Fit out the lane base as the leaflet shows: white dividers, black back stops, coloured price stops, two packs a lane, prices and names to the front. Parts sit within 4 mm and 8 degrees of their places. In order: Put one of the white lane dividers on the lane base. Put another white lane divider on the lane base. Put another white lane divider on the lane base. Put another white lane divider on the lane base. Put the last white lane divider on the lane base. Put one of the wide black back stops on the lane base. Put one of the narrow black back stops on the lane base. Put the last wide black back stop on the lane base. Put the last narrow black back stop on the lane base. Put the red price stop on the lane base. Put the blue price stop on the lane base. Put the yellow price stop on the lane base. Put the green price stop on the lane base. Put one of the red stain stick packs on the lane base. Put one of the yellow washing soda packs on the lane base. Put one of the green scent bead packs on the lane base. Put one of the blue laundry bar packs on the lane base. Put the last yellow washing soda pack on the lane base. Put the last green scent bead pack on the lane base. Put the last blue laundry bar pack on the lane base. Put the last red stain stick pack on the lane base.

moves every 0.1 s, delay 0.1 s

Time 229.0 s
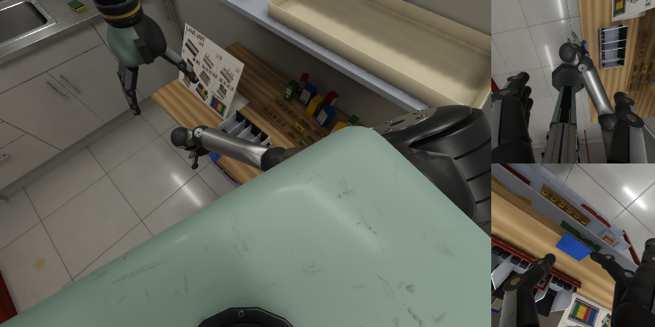C566 R460695347530592526405530503049t500466645i523602629m500532646r477603629e522621303 L452578329500600501585500552126t500576645i523426647m500426647r477426647e415492264 E469566

R496501492503470481500t500512500m500489500
R496502492503471480500t500504499i500499501m500495499
R497503493503472480500t500501500i500501500m500500501
R498503494503472480500t500502500m500498500
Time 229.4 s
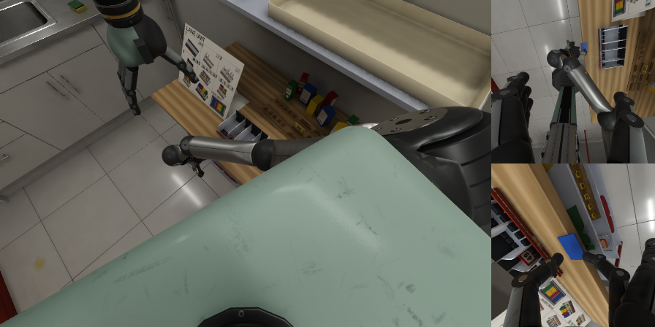C566 R458696344539580546425556466028t500476645i523602629m500521646r477603629e514617305 L452578329500600501585500552126t500576645i523426647m500426647r477426647e415492264 E469566

R499504494502474480500t500503499i500499500m500497499
R500505495502478482500t500507498i500497503m500490497r500498502
R501504497502484487500t500502500i500501499m500499500r500500499
R501503498501490492500t500502500m500498500r500500499
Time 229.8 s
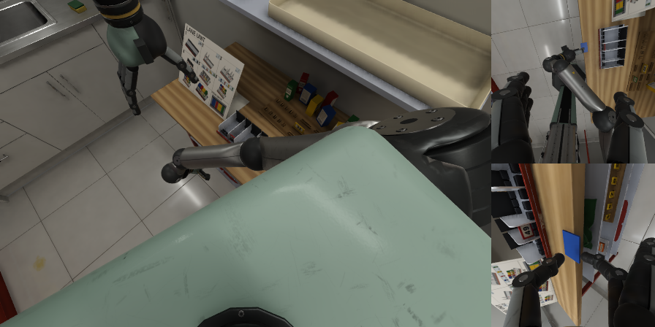C566 R458698343540567563460575446020t500479644i523599632m500517645r477602630e507613304 L452578329500600501585500552126t500576645i523426647m500426647r477426647e415492264 E469566

R501502499t500505499i500500499m500493498r500498501
Rt500499501i500503498m500501501r500503498
Rt500499501i500504496m500504502
Ri500504496r500504497
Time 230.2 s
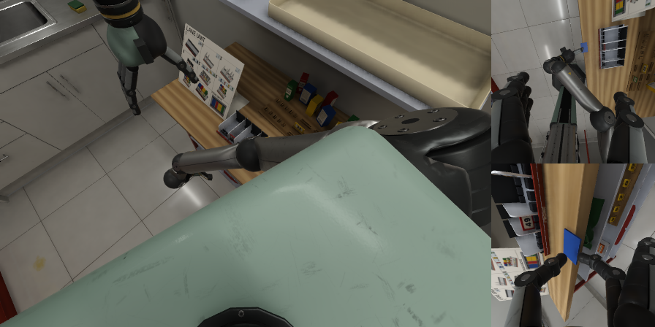C566 R458699343539564566467577445016t500481644i523599633m500515645r477598633e506613304 L452578329500600501585500552126t500576645i523426647m500426647r477426647e415492264 E469566

R501499499500500500500i500504496m500503501r500504496
Rm500501500
R502499499i500504496r500502498
hold
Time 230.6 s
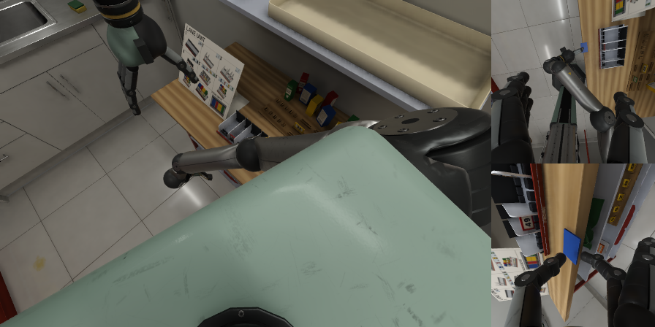C566 R458699343539564566467576444022t500480645i523599632m500519647r477602630e507613304 L452578329500600501585500552126t500576645i523426647m500426647r477426647e415492264 E469566

hold
hold
R502502502
R504505504500500501500
R505506506i500504496
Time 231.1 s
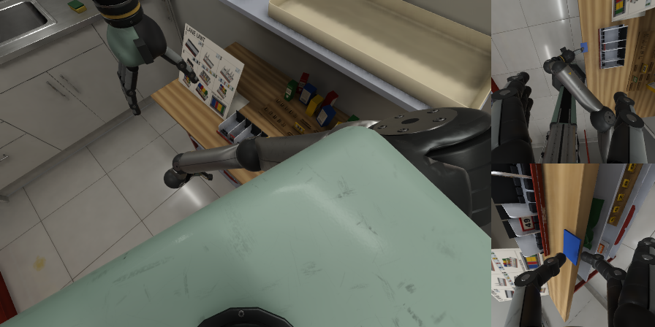C566 R458700344539564566467576445022t500480645i523599632m500519647r477603629e507613304 L452578329500600501585500552126t500576645i523426647m500426647r477426647e415492264 E469566

R505506507
R505506507
R504505506i500504496
hold
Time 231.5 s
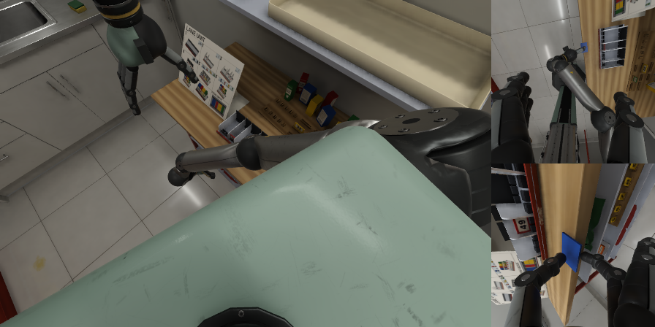C566 R460703347539565566467576445022t500480645i523599633m500519647r477603629e506612305 L452578329500600501585500552126t500576645i523426647m500426647r477426647e415492264 E469566

hold
Ri500504496
Rt500502500m500498500
Rt500505500m500495500
Rm500495500
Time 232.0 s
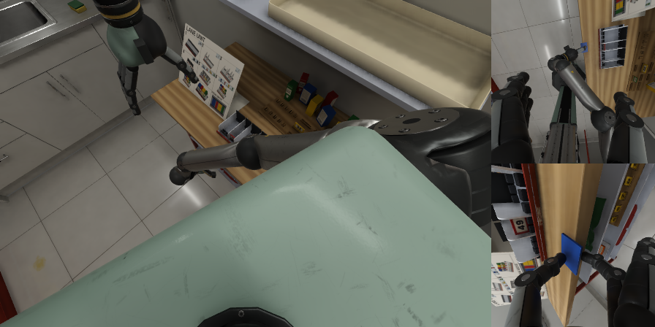C566 R460704347539565566467576444019t500481645i523598633m500518647r477603629e506612305 L452578329500600501585500552126t500576645i523426647m500426647r477426647e415492264 E469566

Rt500505500m500495500
Rt500505500m500495500
Rt500505500m500495500
Rt500503500m500494500
Rt500502499i500504496m500495498r500499501
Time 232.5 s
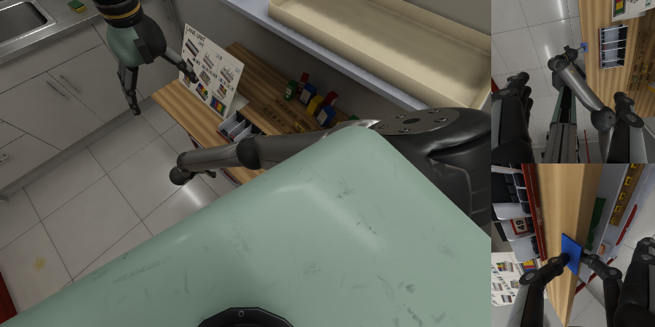C566 R460704347538565566467576444008t500487645i523598633m500513647r477603629e506612305 L452578329500600501585500552126t500576645i523426647m500426647r477426647e415492264 E469566

Rt500505498i500502498m500491496r500496504
Ri500501500r500494505
Rt500506498i500499500m500491497r500494505
hold
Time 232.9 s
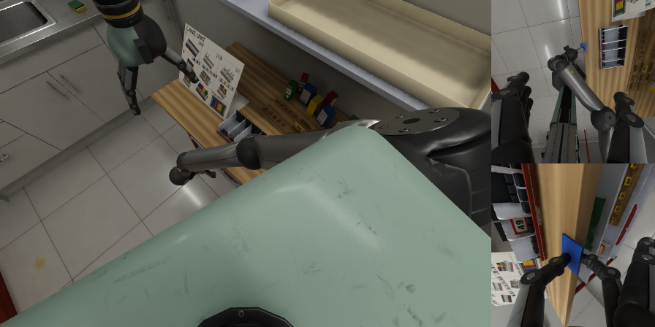C566 R460704347538565566467576444005t500488645i523597634m500510647r477597634e506612305 L452578329500600501585500552126t500576645i523426647m500426647r477426647e415492264 E469566

Ri500497502r500496503
Ri500495503m500491496r500496503
hold
R502496500498500501500
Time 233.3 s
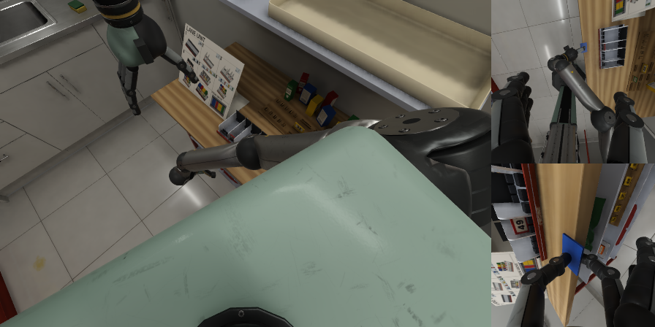C566 R460704347538565566467576444004t500488645i523592637m500510647r477594637e506612305 L452578329500600501585500552126t500576645i523426647m500426647r477426647e415492264 E469566

R502491500497500502500
R503487500497500503500t500505498i500499501r500498501
R502485500497500504500t500505498i500498502m500490496r500497502
R502485500497501504500t500506497m500490496r500496502
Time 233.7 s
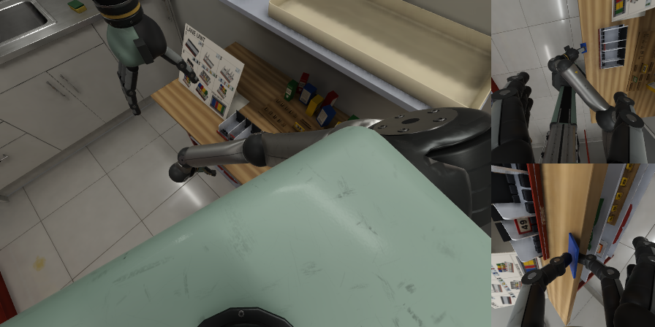C566 R461699347535570563463572441000t500490644i523591638m500507645r477591638e513614309 L452578329500600501585500552126t500576645i523426647m500426647r477426647e415492264 E469566

R501484499496501503500t500507497i500495503m500490496r500495503
R501484500496500503500t500505498i500493504m500495498r500493504
R501484500497500504500t500503499m500496499r500494503
R501486499497500503500t500504499
